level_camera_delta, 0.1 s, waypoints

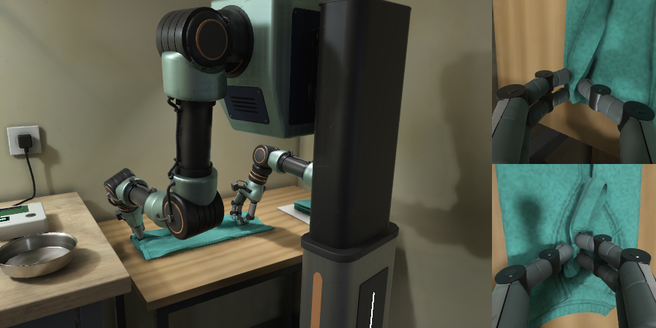R -19 487 1200, -38 92 6, -51 -26 82, 3, tips 0 -11 144, 12 9 145, -12 9 146. L -320 487 1098, -2 80 59, 44 54 -72, 7, tips 0 13 145, 12 -11 146, -12 -11 146. Base. Camera 520, 0 24 97, 100 -1 0

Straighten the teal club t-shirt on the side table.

R501500497497501497521t500488502i500512501m500511501 L501501498491500496516t500508500i500491500m500491500 B500501500
